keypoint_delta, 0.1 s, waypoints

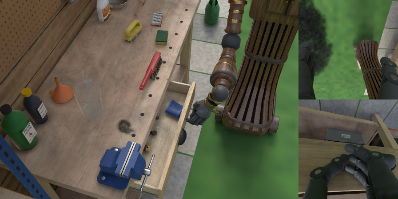R 152 1293 891, -49 87 1, -3 -1 -100, 0, tips 0 -8 145, 23 2 146, 0 7 148, -23 -1 144. L 862 897 852, 0 100 0, -95 0 32, 126, tips 0 76 145, 23 -74 147, 0 -74 147, -23 -74 147. Camera 1350, -4 78 62, 100 5 0

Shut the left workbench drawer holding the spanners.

R478512511473482501474481492t500503499i500499500m500496498r500503502 L498499501500501500500501500
